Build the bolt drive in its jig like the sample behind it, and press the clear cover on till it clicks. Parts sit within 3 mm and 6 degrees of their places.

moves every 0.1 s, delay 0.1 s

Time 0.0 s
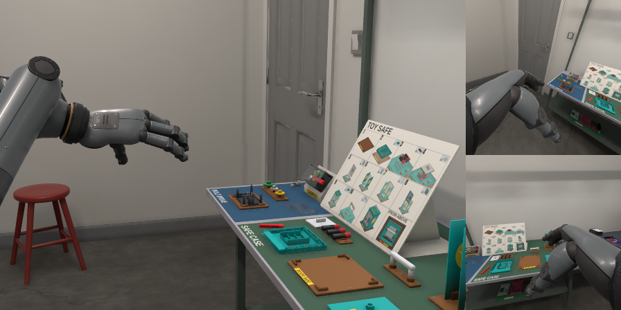C513 R461550476537567565593468480096t517487622i529606624m506607625r482607621e412567371 L363545602571567477460511409096t517513622i529394624m506393625r482393621e274596579

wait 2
R498500502502499502500
R496501506506498504500
R494502510510497507500
R491501513513496511500
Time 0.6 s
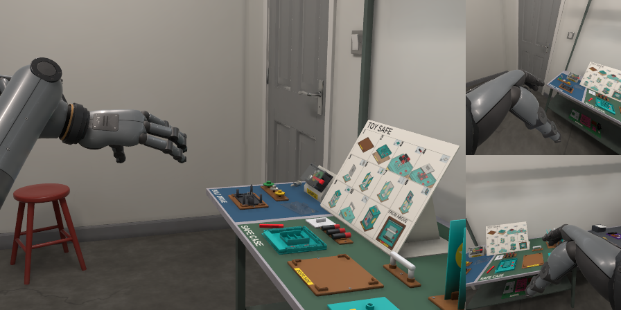C513 R459550479531563571595475480096t517487622i529606624m506607625r482607621e412568371 L363545602571567477460511409096t517513622i529394624m506393625r482393621e274596579

R488500516517496514500
R486499519521495518500
R483497521524494522500
R481494522527494526500
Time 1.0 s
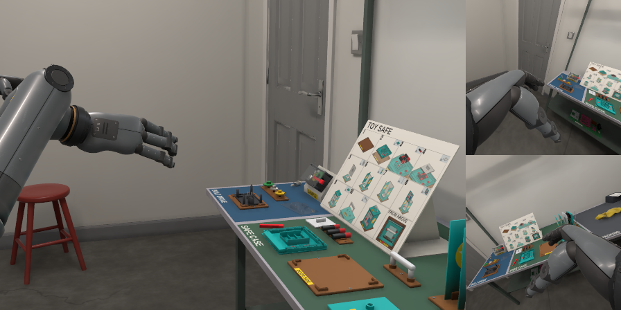C513 R452549487511545589599507484096t517487622i529606623m506607625r482607621e413570372 L363545602571567477460511409096t517513622i529394624m506393625r482393621e274596579

R479489522530494531500
R478485522532494536500
R478481520533493541500
R479476518534492546500
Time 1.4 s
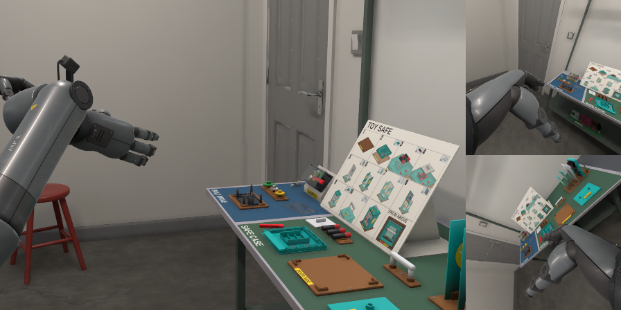C513 R442541497490499600581558508096t517487622i529606623m506607625r482607621e416574374 L363545602571567477460511409096t517513622i529394624m506393625r482393621e274596579

R482471514535492551500
R485466511535491557500
R490464508534489562500
R498464505533487565500
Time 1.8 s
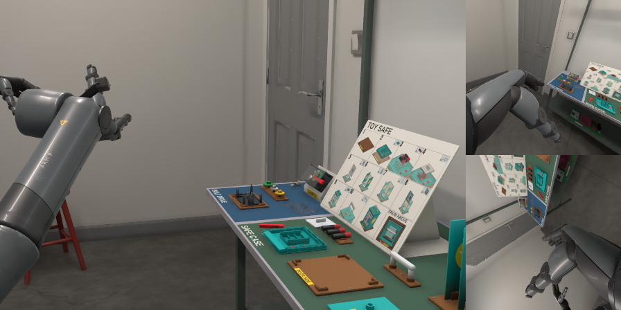C513 R436525502503445584511583554096t517487622i529606623m506607625r482607621e419578377 L363545602571567477460511409096t517513622i529394624m506393625r482393621e274596579

R507466502532486569500
R516470501530485573500
R525478501528484576500
R532488503527484577500
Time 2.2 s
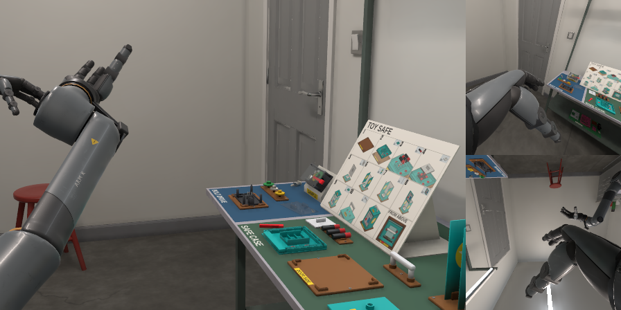C513 R444512502554444563434518573096t517487622i529606623m506607625r482607621e424580382 L363545602571567477460511409096t517513622i529394624m506393625r482393621e274596579

R538500506525485578500
R542513510523487577500
R543525513521490575500e511504512
R540536515519493574500e510502511
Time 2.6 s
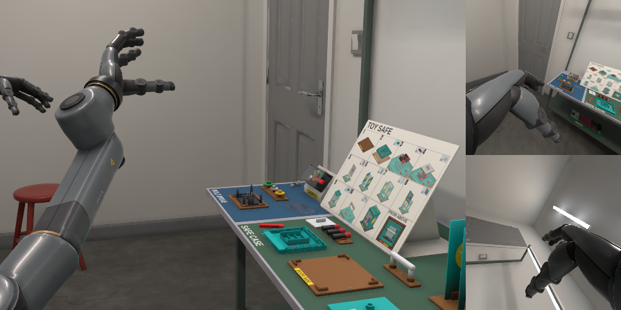C513 R462519507574504567459423549096t517487622i529606623m506607625r482607621e429582387 L363545602571567477460511409096t517513622i529394624m506393625r482393621e274596579

R535545517517496570500e509501510
R528553517515500566500e509501511
R522557516512503562500e509500512
R515559514508506557500e508499510
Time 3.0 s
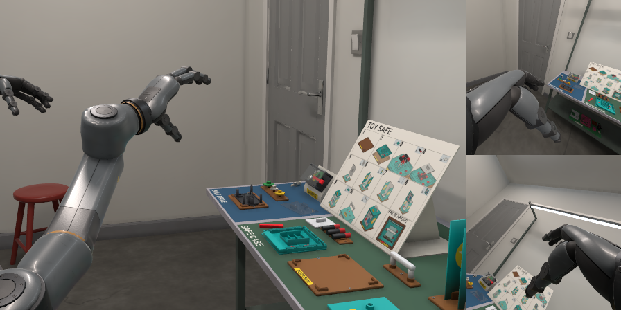C513 R474542514542550576547417529096t517487622i529606623m506607625r482607621e433583392 L363546602571567477460511409096t517513622i529394624m506393625r482393621e274596580

R508559511505509552500e507497508
R503557508503511546500e506498507
R499553505501511540500e505497506
R496548502499511534500e505497507
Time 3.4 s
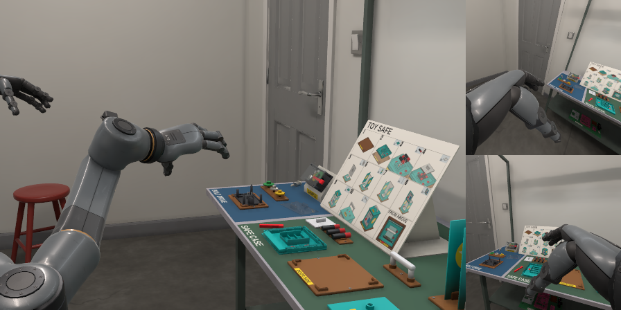C513 R474567518511565575593467515096t517487622i529606623m506607625r482607621e435582395 L363545602571567477460511409096t517513622i529394624m506393625r482393621e274596579

R494541500497511528500e505497506
R493533499497510523500e504498504
R494527498497508517500e503497504
R495519497497506512500e502498503
